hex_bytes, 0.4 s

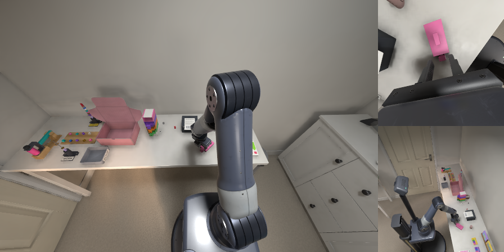R 87 683 435, 16 97 17, 71 0 -70, 40. Base. Head 0 49. Camera 752, 0 75 66, 100 0 0

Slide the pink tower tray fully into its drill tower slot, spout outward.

7CE7FC8067F583F812A37800800800800800
